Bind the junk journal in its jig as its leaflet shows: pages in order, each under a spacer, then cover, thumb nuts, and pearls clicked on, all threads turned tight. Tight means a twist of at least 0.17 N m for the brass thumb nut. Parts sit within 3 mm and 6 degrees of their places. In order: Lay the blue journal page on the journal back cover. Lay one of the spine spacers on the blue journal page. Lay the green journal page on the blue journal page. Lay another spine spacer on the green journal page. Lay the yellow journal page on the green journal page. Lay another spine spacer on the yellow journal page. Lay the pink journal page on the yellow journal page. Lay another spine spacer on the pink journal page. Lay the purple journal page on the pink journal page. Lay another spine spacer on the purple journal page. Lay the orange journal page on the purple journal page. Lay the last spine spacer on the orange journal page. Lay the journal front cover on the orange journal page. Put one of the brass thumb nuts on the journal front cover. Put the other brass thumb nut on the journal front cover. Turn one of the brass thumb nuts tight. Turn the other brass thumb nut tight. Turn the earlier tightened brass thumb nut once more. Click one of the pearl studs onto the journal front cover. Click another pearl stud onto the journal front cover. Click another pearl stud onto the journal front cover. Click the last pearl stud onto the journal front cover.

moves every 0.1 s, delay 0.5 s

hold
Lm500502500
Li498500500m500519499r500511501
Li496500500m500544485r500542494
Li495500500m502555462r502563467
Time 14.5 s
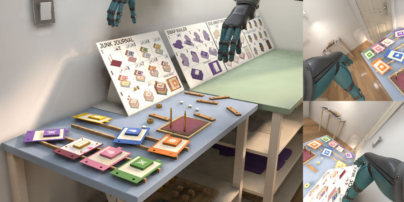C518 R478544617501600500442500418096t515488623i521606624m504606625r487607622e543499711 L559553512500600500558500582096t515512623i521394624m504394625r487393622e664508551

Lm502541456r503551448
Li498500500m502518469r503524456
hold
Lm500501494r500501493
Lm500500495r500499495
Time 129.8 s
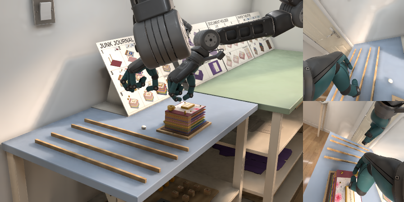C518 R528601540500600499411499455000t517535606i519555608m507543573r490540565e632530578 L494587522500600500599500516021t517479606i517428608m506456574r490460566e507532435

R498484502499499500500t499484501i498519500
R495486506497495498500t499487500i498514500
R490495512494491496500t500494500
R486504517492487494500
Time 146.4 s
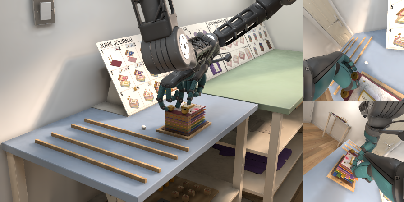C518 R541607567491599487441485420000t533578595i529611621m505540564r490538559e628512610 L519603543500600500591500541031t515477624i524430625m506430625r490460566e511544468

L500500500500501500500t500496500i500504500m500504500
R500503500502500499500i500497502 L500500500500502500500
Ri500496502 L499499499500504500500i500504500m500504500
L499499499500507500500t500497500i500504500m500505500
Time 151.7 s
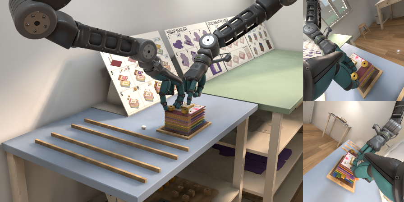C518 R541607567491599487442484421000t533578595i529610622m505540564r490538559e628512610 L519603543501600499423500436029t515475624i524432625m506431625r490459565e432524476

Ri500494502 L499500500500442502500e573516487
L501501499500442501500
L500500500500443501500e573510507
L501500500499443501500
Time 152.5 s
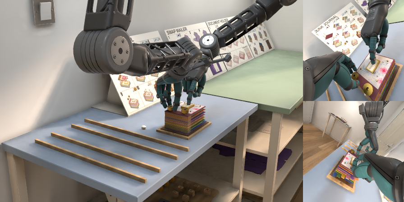C518 R541607567491599486442484421000t533578595i529610621m505540564r490538559e628512610 L518603543501600501558500419029t515475624i524432625m506431625r490460566e480540447

Ri499493502 L501500499498481500500
L501500500499493500500
hold
hold
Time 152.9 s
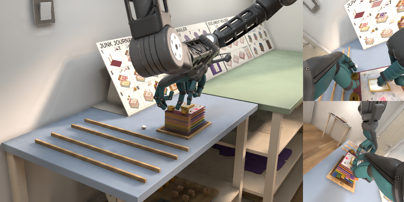C518 R541607567491599487441484421000t533578595i529610621m505540564r490538559e628512610 L519603542501600501599499485029t515475624i524432625m506431625r490460566e508541454

L500501500499501500500t500497500i500504500m500505500
L500501500499503500500
L500500500500506500500t500497500i500504500m500505500
L501500499500509500500t500497500i500504500m500505500
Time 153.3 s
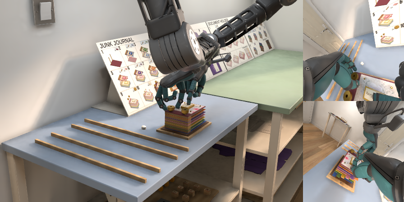C518 R541607567491599487441484421000t533578595i529610621m505540564r490538559e628512610 L519603542500600500599500517029t515475624i524432625m506431625r490460566e516541460

L500500499500518500500i500504500m500505500e480503490
L500500500500528500500t500497500i500504500m500500499
L500500500500540500500t500499500i499501500m500502499
L501500500500549500500t500492498i499503499m500504498r500500498e444501478
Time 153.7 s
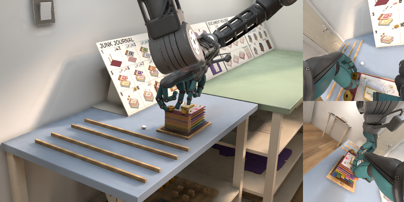C518 R541608567491599487441484421000t533578595i529610621m505540564r490538559e628512610 L519604542500600500599500515024t515473624i524434625m506435625r490460566e515541460

Ri499493503 L500500499500553499500t501488497i498506498m500507498r500500497
L500501499500554499500t500488496m500507497
L500500500500554499500t500487497i499508498m500507498r500500497e432491493
L500500500500554499500r500500497
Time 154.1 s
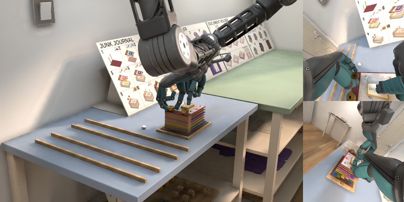C518 R541608567491599487441484421000t533578595i529610621m505540564r490538559e628512610 L519603542500600500600500490019t516472624i524437626m506438626r490460566e508542456

L500500500500554499500e432485509
L500500499500554499500t499487496r500500497
L500501499500554499500e436480528
L500501499500553499500
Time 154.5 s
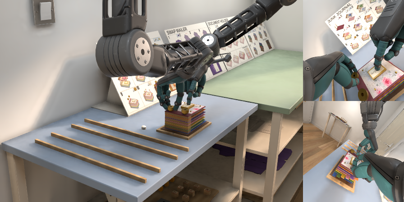C518 R541607567491599487442484421000t533578595i529610621m505540564r490538559e628512610 L519604542500600499569500427017t516470624i523437626m506438625r490460563e484542449

L499500500500550499500r500499498
L500500500499547499500
L500500500499546499500e459472567
Ri499493502 L500501500499545499500r500499499
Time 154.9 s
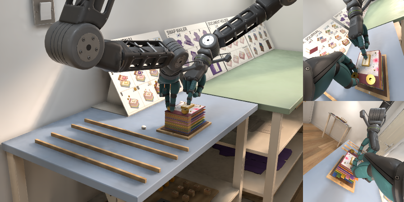C518 R541607567491599487442484421000t533578595i529610622m505540564r490538559e628512610 L519603543499600500498500400017t516470624i524438626m506439625r490460560e457536452

L500500500499545500500
L500500500499544500500
L499501501499544500500r499499499e501461582
L499501501499544500500e511472566
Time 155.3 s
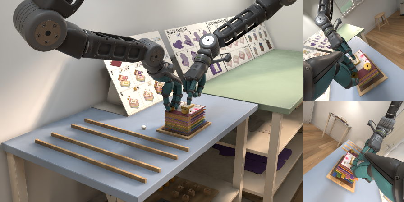C518 R541607567491599487442484421000t533578595i529610622m505540564r490538559e628512610 L519603543499600501433500426017t515470624i524438626m506439626r490459557e436527469

L499501500499545501500
L499501500499547501500
L500501500499551501500e528507531
L500501500499550500500e529518519
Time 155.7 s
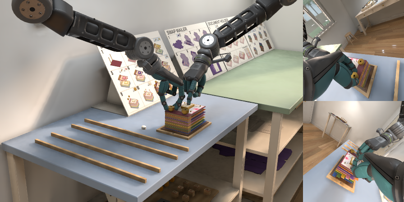C518 R541607567491599487442484420000t533578595i529610621m505540564r490538559e628512610 L520603542500600501402500480017t515470624i524438626m506439626r490458557e426513501

L500500500499541500500e526523508
Ri499492502 L500500500499528501500e519519502
L500501500500514501500
L500501500500505501500
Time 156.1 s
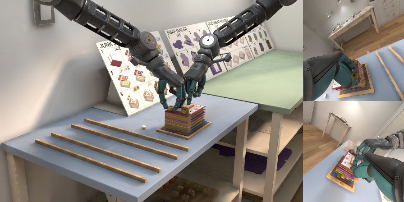C518 R541607567491599487441484421000t533578595i529610621m505540564r490538559e628512610 L519603542500600501409500542017t515470624i524438626m506438626r489457556e432505522

Ri499492503 L500500500
hold
Ri499491503 Lt500492498i499505498m500504498
Ri499492503 L500500500500499500500t500499500i500501500m500501500
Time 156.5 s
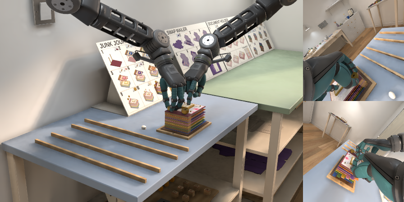C518 R541607567491599487441484421000t533578595i529610621m505540564r490538559e628512610 L520603542501600500446501584017t515470624i524438626m506438626r489457556e441512527

L500500500500493500500t500502500i500498500m500498500
L500500500500481500500t500504500i500496500m500496500
L499500500501467500500t500505500i500493500m500492500r500501502
L499500499501454500500t500505500r500501505
L500500499500446500500t500501500i500497500m500496500r501503506e472502453
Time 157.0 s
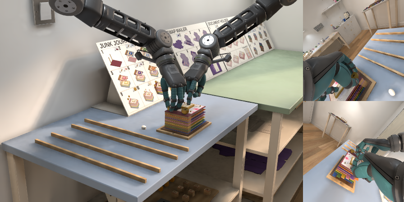C518 R541607567491599487442484421000t533578595i529610621m505540564r490538559e628512610 L520603542500600500450500587017t515470624i524438626m506439625r489457556e442513527

L501500499500442500500r501502507
L501500499500443499500e486515434
L501499498501445499500m501501500r500500503
L501500498501448500500r500500502
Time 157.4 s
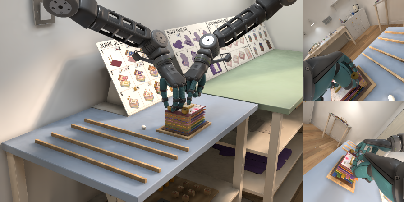C518 R541607567491599487442484421000t533578595i529610621m505540564r490538559e628512610 L520603543500600500430500572025t515474624i524434626m506434626r489457556e438514521

L502499500501450500500
L502500500501450500500
Ri499493502 L501500500501450501500
L500500500501451501500
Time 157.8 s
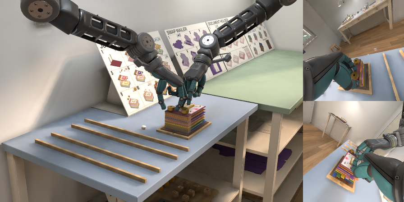C518 R541607567491599487442484421000t533578595i529610621m505540564r490538559e628512610 L519603543499600500400499502030t515475624i524431626m506430626r490460564e428517500

L500500500501450501500
L500500500501446501500
L501500500501442501500e577515464
L501500500501441501500
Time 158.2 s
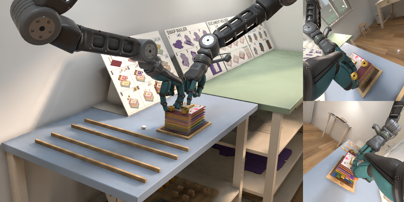C518 R541607567491599486442484421000t533578595i529609622m505540564r490538559e628512610 L519603543500600499424500435029t515475624i524431626m507431626r490460566e435527471

L500500501500441502500
Ri499494503 L500500500500440501500e582506502
L501500500500440501500e573505516
L500500501500441502500e566503526
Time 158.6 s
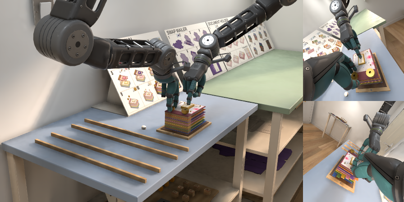C518 R541607567491599486442484421000t533578595i529609621m505540564r490538559e628512610 L519603543501600499485500401029t515475624i524431626m507431626r490460566e458535449

Ri500494502 L500500501499441501500
Ri500495502 L501499500499441501500e557498539
L501500499499444501500e533503543
L500499500499454501500e512507539
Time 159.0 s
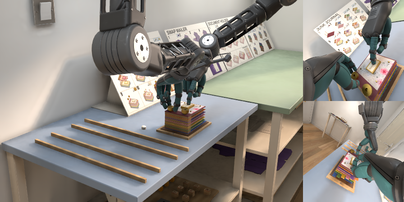C518 R541607567491599486442484421000t533578595i528610621m505540564r490538559e628512610 L519604542501600500563499422029t515475624i524431626m507431626r490460566e490539442

Ri500495502 L499499500499468500500e502506529
L501499500499483500500
Ri499495501 L501500500
hold
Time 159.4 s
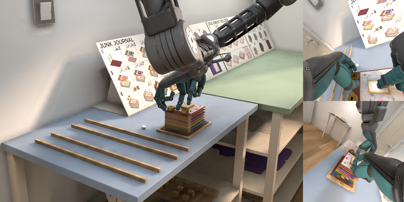C518 R541607567491599487442484421000t533578595i529610622m505540564r490538559e628512610 L519604542501600501600499494029t515475624i524431626m507431626r490460566e516539454

hold
Ri499492502 L500500500500502500500t500496501i500506500m500506500e493503500
L500500500500503499500e489505500
L500500499500505499500t500495500i500506500m500506500e486505499
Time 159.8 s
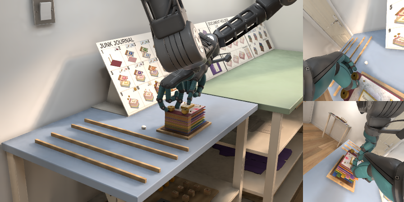C518 R541607567491599487442484421000t533578595i529611621m505540564r490538559e628512610 L519604542500600500591500541029t515475624i524431626m507431626r490460566e519541465

Ri499492502 L500500499500509500500t500494500i500506500m500501500
L501500500500518500500t500494499i500507499
Ri499493503 L500500500500528500500t500495499i499503499m499504499
Ri499494503 L500501500500540500500t500491497i498504498m499507497r500499498
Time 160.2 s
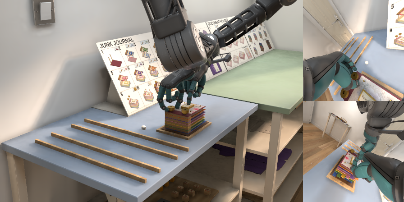C518 R541608567491599487441484421000t533578595i529611621m505540564r490538559e628512610 L519604542500600500591500541028t515475624i524432626m507432626r490460566e518541466

Ri499493503 L500501500500549500500t500490497i498505498m499508497r500500497
Ri499492503 L500500499500553500500m500506497
L500500499500554500500t500489496r500500497
L500500499500554499500t500487496i499506498m500507497r500500497e434493487
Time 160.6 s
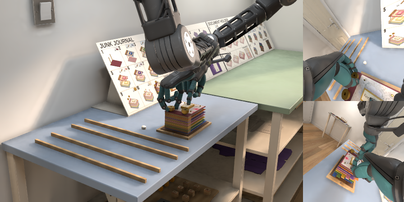C518 R541608567491599487441484421000t533578595i529610620m505540564r490538559e628512610 L519604542500600500596500528018t516470625i525438626m507436626r490460566e512543464

L500500499500554499500t499486496i499507498
L500500499500554499500t499487496m500508497r500500497
L500500499500554499500e434482507
L500500500500555499500r500499497
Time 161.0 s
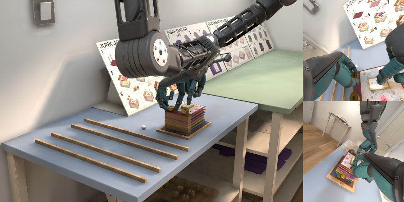C518 R541607567491599487441484421000t533578595i529610621m505540564r490538559e628512610 L519604542500600500594500465017t516469625i524438626m506437625r490460563e494544456

L499500500500554499500
L500500500500553499500e443476533
L500500500499552499500r500499499
L500500500499549499500
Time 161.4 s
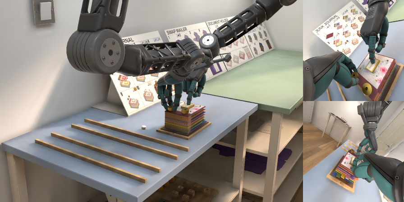C518 R541607567491599487442484421000t533578595i529610621m505540564r490538559e628512610 L519604542499600500543500410016t516469624i524438626m506437625r490460560e468540452

L500499500499546499500
L500499500499544499500t499487496r500499499e467464574
L501499500499543499500
L501499500499541499500
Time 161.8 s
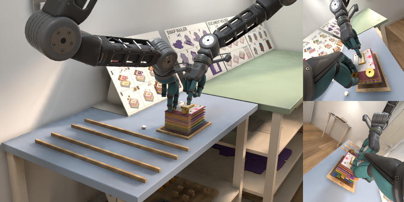C518 R541607567491599487442484421000t533578595i529610621m505540564r490538559e628512610 L519604542499600501468500405016t515469624i524438626m506437625r490459557e444532461

L500499500499538499500
L499500501499534500500e513454580
L498500501499530501500e516474550
L499500500499532501500e512501517
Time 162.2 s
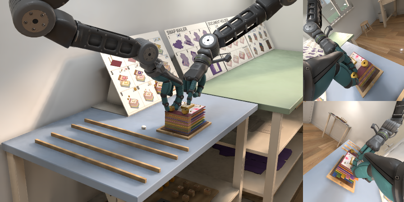C518 R541607567491599487442484421000t533578595i529610621m505540564r490538559e628512610 L519604542499600501416500446016t515469624i524439625m506437625r490458556e428520486

L500500500499539500500e512520500
L500500500499545499500
L501500500499541499500e520518509
L501500500499531500500t502488497e517517505
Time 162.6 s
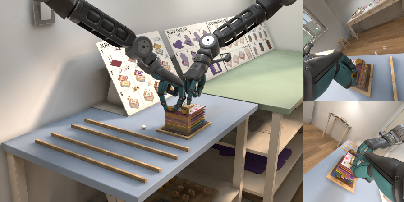C518 R541607567491599487442484421000t533578595i529610621m505540564r490538559e628512610 L520604542500600501400500497016t514469624i524439625m506437625r490457556e428501520

L501500499500517500500
hold
Lt501486496
hold
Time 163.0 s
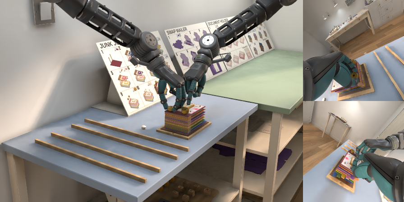C518 R541607567491599487441484421000t533578595i528610621m505540564r490538559e628512610 L519604542500600500412500548016t514469624i524439625m506437625r490457556e433504525

hold
hold
L500499500t500493498i499503499m500504499
L500499500500497501500t501500500i500501500m500501500
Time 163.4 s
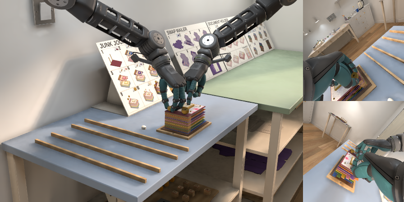C518 R541607567491599487441484421000t533578595i529610621m505540564r490538559e628512610 L520603542501600500430500571016t515470624i524439625m506438625r490457556e438509527

L500499500500486501500t500502500i500498500m500498500
L499500500500473500500t500504500i500496500m500496500
L499500500500460500500t500505500i500492500m500494500r500501502
L500500500500452500500i499492500r500501505
L502499499500449499500t500502500i500496500r500501505e481517440
L501500498501450499500r500501506e490530423
L500501497501450500500i500501500r500501505
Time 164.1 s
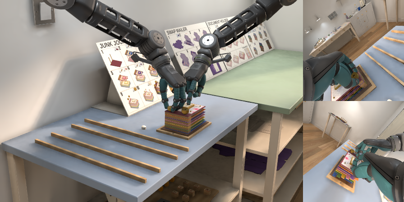C518 R541607567491599487441484421000t533578595i529610621m505540564r490538559e628512610 L520603542499600500424500566019t515471625i524438626m506437626r490457556e437508526

L500500500501451501500r500501504
L500500501501451500500
L500501500500452500500
L499501499500452501500r500500501
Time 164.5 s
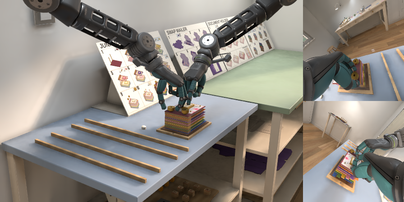C518 R541607567491599487442484421000t533578595i529610621m505540564r490538559e628512610 L520603543500600499400500509031t515476625i524430626m506431626r490458560e428511509

L500500500501450502500
L500500500501448502500
L500500500501446501500e566518460
L500500500501446501500
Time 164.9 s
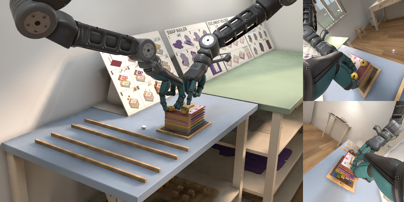C518 R541607567491599487442484421000t533578595i529610621m505540564r490538559e628512610 L520603543501600500418500443030t515476624i524431626m506431626r490459565e432524478

Ri500493502 L500500500500445502500
L501501500500445502500e574511493
L500501500500445501500
L500500500500445501500e568506512
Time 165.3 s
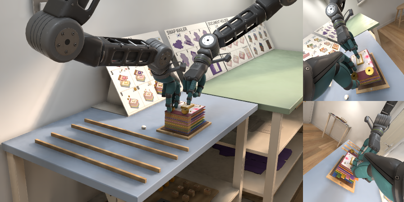C518 R541607567491599486442484421000t533578595i529610621m505540564r490538559e628512610 L519603542501600499474500403030t515476624i524431626m506431626r490459566e452534453

L501500500499445501500e563505522
L501500501499445501500
L500500500499445501500
L501500499499449501500e544498535
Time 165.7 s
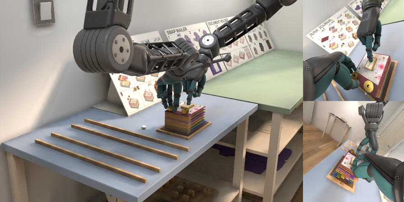C518 R541607567491599486441484421000t533578595i529610621m505540564r490538559e628512610 L519604542501600500548499412030t515476624i524431626m506431626r490459566e480539444

L501500499498458501500e519503534
L500500500499470501500e504506527
Ri499493503 L500500500499484500500
hold
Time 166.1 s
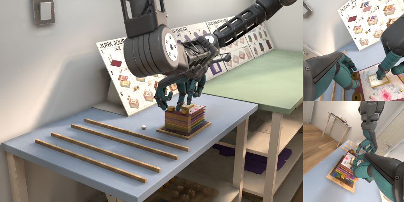C518 R541607567491599487441484421000t533578595i529610621m505540564r490538559e628512610 L519604542501600501596499470030t515476624i524431626m506431626r490459566e505541451

hold
hold
L501500499499502500500t500495500i500506500m500506500e494502501
L501500499499503500500e490503501
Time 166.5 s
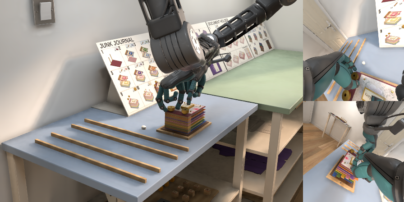C518 R541607567491599487441484421000t533578595i529610621m505540564r490538559e628512610 L519604542500600501596500529030t515476624i524431626m506431626r490459566e517541463

L500500500500506500500t500495500i500506500m500506500e489503499
Ri499493502 L500500500500509500500t500495500i500506500m500506500
L500500500500518500500i500501500m501503500
L500500500500528500500t500497499i500503499m500502499
